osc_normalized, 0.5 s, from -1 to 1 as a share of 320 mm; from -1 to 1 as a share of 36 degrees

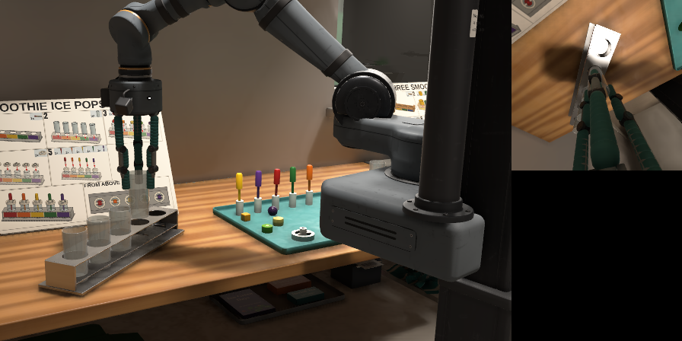R 569 244 137, -1 0 -100, -4 -100 0, 39. Base. Camera -497 865 445, 73 -64 -23, -65 -76 2

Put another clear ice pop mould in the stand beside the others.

[-0.012, 0.010, -0.147, 0.002, -0.004, 0.000, 0.47, 0.000, 0.000, 0.000]
